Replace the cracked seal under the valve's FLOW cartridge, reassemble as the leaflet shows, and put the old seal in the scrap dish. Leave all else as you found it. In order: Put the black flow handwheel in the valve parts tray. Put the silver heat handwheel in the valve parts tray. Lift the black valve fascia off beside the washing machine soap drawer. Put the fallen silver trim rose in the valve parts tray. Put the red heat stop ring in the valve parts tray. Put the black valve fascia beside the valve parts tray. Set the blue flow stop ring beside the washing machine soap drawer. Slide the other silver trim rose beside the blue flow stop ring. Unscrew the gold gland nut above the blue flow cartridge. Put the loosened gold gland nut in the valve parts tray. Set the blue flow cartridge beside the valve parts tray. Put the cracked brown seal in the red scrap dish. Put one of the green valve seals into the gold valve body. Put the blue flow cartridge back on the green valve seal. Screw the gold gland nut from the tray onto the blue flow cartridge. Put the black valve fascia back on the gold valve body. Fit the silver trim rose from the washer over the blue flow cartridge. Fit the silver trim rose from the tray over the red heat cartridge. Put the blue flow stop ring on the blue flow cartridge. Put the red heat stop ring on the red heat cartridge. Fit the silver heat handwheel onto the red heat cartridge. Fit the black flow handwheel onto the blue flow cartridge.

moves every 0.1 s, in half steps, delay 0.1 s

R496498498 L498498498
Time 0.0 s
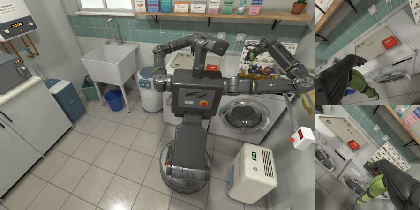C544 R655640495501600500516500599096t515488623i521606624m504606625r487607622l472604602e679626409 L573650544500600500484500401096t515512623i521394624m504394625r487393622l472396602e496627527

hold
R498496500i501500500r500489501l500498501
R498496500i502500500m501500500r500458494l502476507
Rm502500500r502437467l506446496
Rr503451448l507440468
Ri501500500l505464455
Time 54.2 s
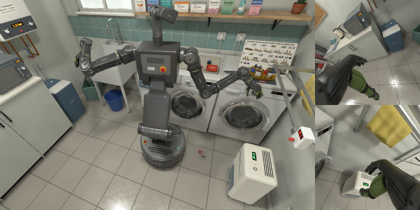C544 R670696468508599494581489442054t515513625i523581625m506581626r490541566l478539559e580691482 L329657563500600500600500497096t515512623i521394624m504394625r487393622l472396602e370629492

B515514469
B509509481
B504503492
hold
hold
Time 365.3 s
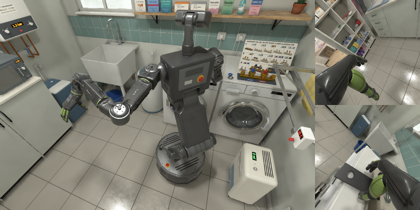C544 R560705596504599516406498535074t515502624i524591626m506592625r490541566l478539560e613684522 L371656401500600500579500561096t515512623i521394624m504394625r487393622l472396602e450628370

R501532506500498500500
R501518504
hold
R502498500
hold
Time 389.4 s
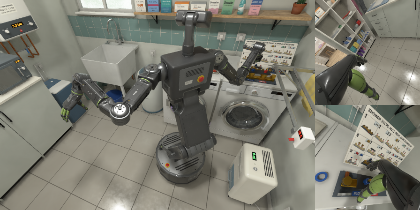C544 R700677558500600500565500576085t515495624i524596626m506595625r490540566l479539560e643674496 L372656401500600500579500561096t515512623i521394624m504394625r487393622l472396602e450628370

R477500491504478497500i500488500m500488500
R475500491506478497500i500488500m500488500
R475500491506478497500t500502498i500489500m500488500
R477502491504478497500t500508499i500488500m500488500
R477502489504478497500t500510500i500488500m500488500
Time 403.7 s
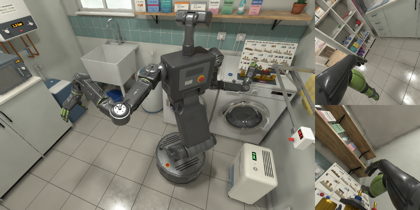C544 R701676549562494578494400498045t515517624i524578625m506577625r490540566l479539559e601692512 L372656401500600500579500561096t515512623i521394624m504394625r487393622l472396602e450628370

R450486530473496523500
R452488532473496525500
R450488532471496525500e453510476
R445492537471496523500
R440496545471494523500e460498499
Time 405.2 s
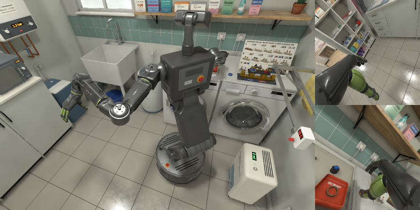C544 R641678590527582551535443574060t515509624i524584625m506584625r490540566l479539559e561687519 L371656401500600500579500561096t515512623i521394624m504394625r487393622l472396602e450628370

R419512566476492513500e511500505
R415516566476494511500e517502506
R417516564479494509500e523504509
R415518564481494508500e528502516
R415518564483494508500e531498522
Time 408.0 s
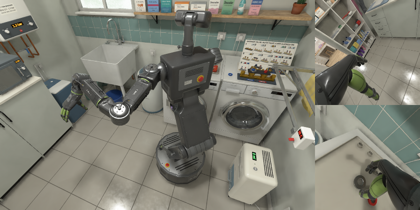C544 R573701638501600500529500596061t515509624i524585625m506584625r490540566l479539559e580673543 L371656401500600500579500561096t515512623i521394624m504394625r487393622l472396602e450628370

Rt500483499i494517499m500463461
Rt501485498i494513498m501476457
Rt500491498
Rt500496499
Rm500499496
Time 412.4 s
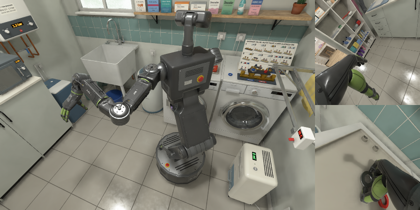C544 R573715639501600500529500596030t516516608i516578609m506544568r490541561l479540555e580675541 L371656401500600500579500561096t515512623i521394624m504394625r487393622l472396602e450628370

R502496498m500500499r499501499l500501499
R502490500
R504482502
R517478508
R533482512
R542488517
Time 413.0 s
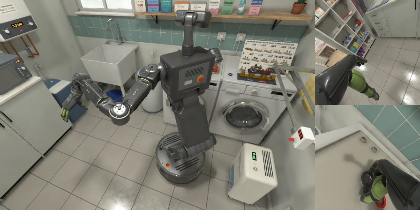C544 R574712639501600500529500596030t515516608i516578609m506544567r490542559l478541554e581674542 L371656401500600500579500561096t515512623i521394624m504394625r487393622l472396602e450628370

R548492522
R550496522
R552498523
R550498522
R550496522
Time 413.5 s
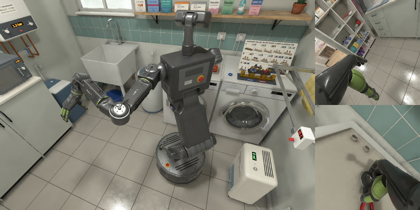C544 R587711645501600500529500596030t515516608i516578609m506544567r490542559l478541554e587669546 L371656402500600500579500561096t515512623i521394624m504394625r487393622l472396602e450628370

R550498522500500500500
R548500522
R540504517
R529506512
R515504506
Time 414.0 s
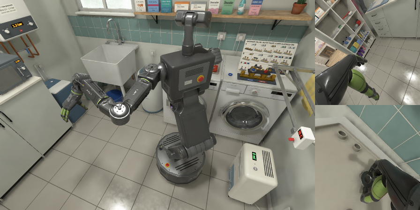C544 R599711651500600499529501596030t515516608i516578609m506544567r490542559l478541554e591661551 L371656402500600500579500561096t515512623i521394624m504394625r487393622l472396602e450628370

hold
hold
hold
R502502500
R502506500
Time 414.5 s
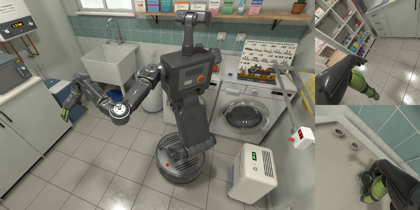C544 R601712651500600500529500596030t515516608i516578609m506544567r490542559l478541554e592660552 L371656402500600500579500561096t515512623i521394624m504394625r487393622l472396602e450628370

R502508498
R502498500
hold
R502496500
hold
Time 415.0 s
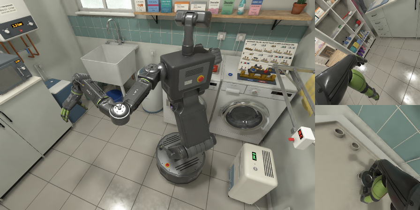C544 R601712652500600500529500596030t515515608i516577609m506544567r490542559l478541554e592659553 L371656402500600500579500561096t515512623i521394624m504394625r487393622l472396602e450628370

hold
hold
R502496498i500499500
Rt500501500
R502494498t500499502i500501502
R500490498t499496506i499503506
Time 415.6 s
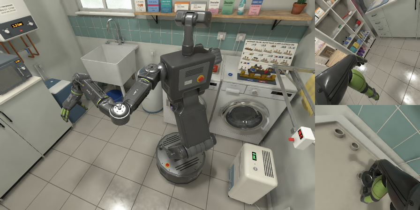C544 R601712651500600500529500596030t515515609i516578609m506544567r490542559l478541554e592660552 L371656402500600500579500561096t515512623i521394624m504394625r487393622l472396602e450628370

R500480498t499496506i499504507
R502468498t500497504i500503505m500500502r500500501l500499501
R502454498500502500500t500498502i500502502m500500504r500500502l500498503
R500448498500506500500i500502500m500500505l500499504
R500454498500508500500t500499500m500500505r500500502l501500504
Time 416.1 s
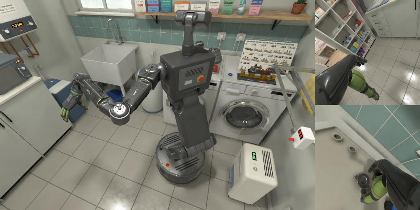C544 R601703651501600500530500595038t515510615i515583617m506544570r490541561l478539556e592660552 L371656402500600500579500561096t515512623i521394624m504394625r487393622l472396602e450628370

R500466498500506500500r500500502l501500502
R500482498m500500502r500500502l501500502
Rr500500502
Rr500500502
hold
Rr500499501
Rt501498502i501503503m500500504
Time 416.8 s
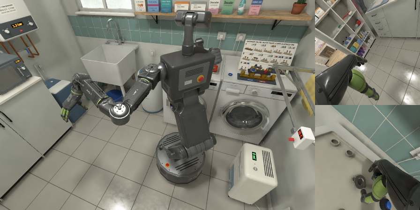C544 R601698651501600500534500594039t515510615i515584616m506543574r490541565l479539560e592659553 L371656402500600500579500561096t515512623i521394624m504394625r487393622l472396602e450628370

Rt501492507i503510508m499505523
Rt501485508i504517508m499528544
Rt496483505i506516504m500552543r500500501
Rt501489501i506508500m501554524
Rt500494499i504503499m501532505
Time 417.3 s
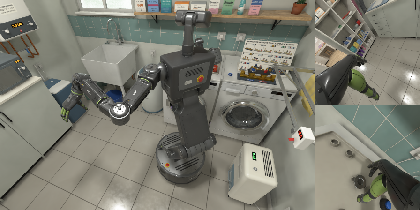C544 R601698651501600500534500594087t514492624i521605625m505582624r490540566l479539560e592659553 L371656402500600500579500561096t515512623i521394624m504394625r487393622l472396602e450628370

Rm501515500
hold
Rt500499500
Ri501504499
hold
hold
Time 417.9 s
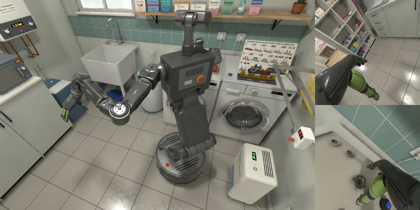C544 R601698651501600500534500594096t515488623i523603625m506606626r490540566l479539560e592659553 L371656402500600500579500561096t515512623i521394624m504394625r487393622l472396602e450628370

R502510500t500506502i500497501m500497500
R504524500502500500500t500517502i500486501m500488500
R502536500t500515501
R502542500502500500500t500510500i500490500m500489500
R502536500t500498500i500501500m500499500
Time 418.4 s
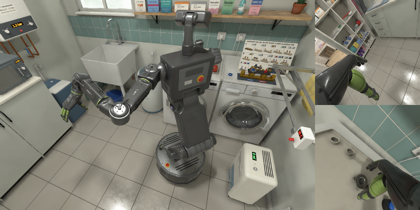C544 R601702651501600501533499594077t515502625i524593626m506596626r490540566l479539560e592660552 L371656402500600500579500561096t515512623i521394624m504394625r487393622l472396602e450628370

R502524498t500505500i500497500m500495499r500500498l500500499
R500512498t500502500m500495500r500499500l500499500
Rt500501500m500495500
Ri500501500m500499500r500500501
R502498500t500504500i500498500m500498500r500501499l500501499
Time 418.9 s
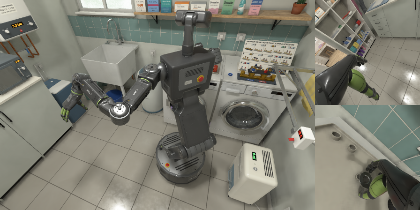C544 R601709651501600501534499594068t515505625i524589626m506588625r490540566l479539559e592661552 L371656402500600500579500561096t515512623i521394624m504394625r487393622l472396602e450628370

Rt500498500i500500499m500499500r500501500l500501500
Rt500499499i500498500m500497500
Rt500508499i500488500m500488500
R502500500i500487500m500488500
Rt500511500i500488500m500489500
R502502498t500511500i500495500
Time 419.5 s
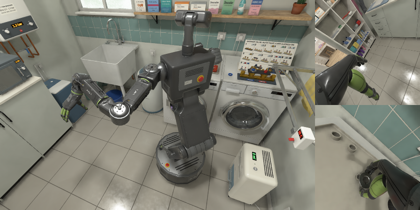C544 R601709651501600501534499594048t515513624i524576625m506576625r490541566l478539560e592661552 L371656402500600500579500561096t515512623i521394624m504394625r487393622l472396602e450628370

Rt500501500i500499500m500499500
Rt500504500i499498500m500498499r500500499l501500499
Rt500506499i499497499m500496498r500500497l501500497
Rt500508499i500495499m500495498
R502500500m500495499r500500497l500500497
R502496500r500500497
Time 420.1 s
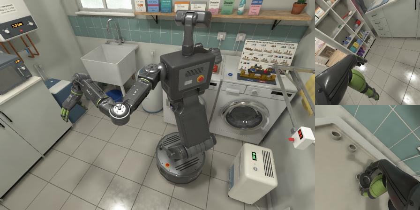C544 R601709651501600501534499594045t515514624i524575625m506574625r490541563l479539557e592661552 L371656402500600500579500561096t515512623i521394624m504394625r487393622l472396602e450628370

R502494500l500500498
R502490500r500500497l501501498
R502484500
R502482498r500501498l500501498
R500482498
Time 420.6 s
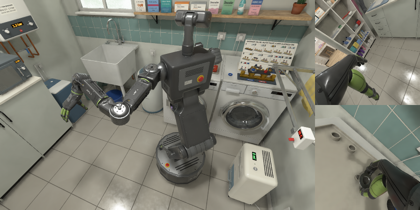C544 R601707651501600501534499594045t515514624i524574625m506574625r490540559l479540554e592661552 L371656402500600500579500561096t515512623i521394624m504394625r487393622l472396602e450628370

hold
R502494500r500501499
R502498500
hold
R502496498
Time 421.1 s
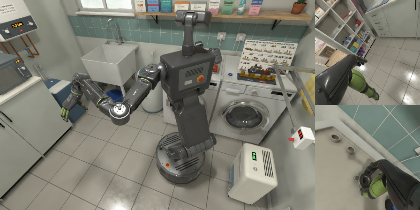C544 R601705651501600501534499594045t515514624i524574625m506574625r490542558l479541553e592661552 L371656402500600500579500561096t515512623i521394624m504394625r487393622l472396602e450628370

R507480495
R513462490500502500500
R534452474
R556454459500502500500
R569462448
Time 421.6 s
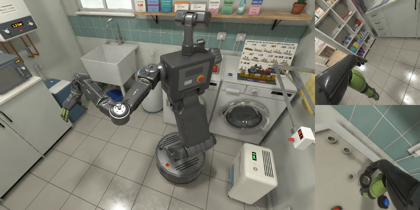C544 R606697648501600502534498594045t515514624i524574625m506574625r490542558l479541552e594663550 L371656402500600500579500561096t515512623i521394624m504394625r487393622l472396602e450628370

R573472445498502502500
R578478441498504502500
R578480441
R576482443498502500500
R576482443498502500500
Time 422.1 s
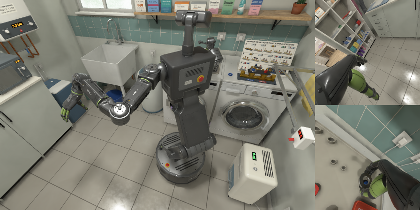C544 R626689632501600502536498593045t515514624i524574625m506574625r490542558l479541552e607671541 L372656402500600500579500561096t515512623i521394624m504394625r487393622l472396602e450628370

R576482443500504500500
R576482443
R573480445498502500500
R573480445498502500500
R573482445498504502500
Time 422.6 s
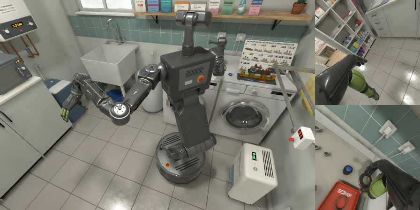C544 R648683615501600502539498592045t515514624i524574625m506574625r490542558l479541552e621674529 L372656401500600500579500561096t515512623i521394624m504394625r487393622l472396602e450628370

R576482443
R576480443498502500500
R573480445t501508499
R573480445500504500500
R571482444
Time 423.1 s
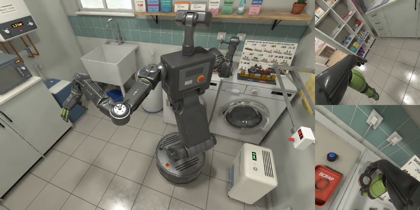C544 R668678599500600502541498591045t516514624i524574625m506574625r490542558l479541552e631673522 L372656401500600500579500561096t515512623i521394624m504394625r487393622l472396602e450628370

R573480445
R573482445498502500500
R574484443498504500500
R574486443
R573488445498504498500
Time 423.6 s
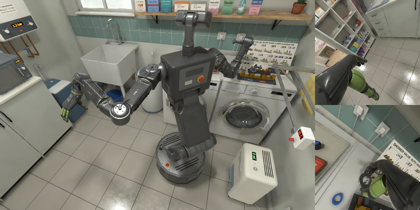C544 R686673585500600502543498590045t516514624i524574625m506574625r490542558l479541553e637670517 L372656401500600500579500561096t515512623i521394624m504394625r487393622l472396602e450628370

R573492445
R574496443500502500500
R574498443500504500500
R572498442
R574498443498502498500
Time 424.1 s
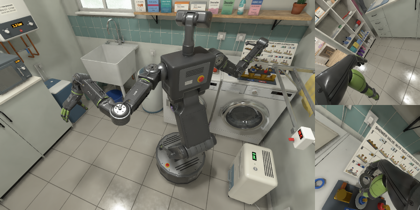C544 R707672569500600502545498589045t516514624i524574625m506574625r490542558l479541553e645665512 L372656401500600500579500561096t515512623i521394624m504394625r487393622l472396602e450628370

R574500443498504498500
R574500443
R571502444498504500500
R567506446
R547514462
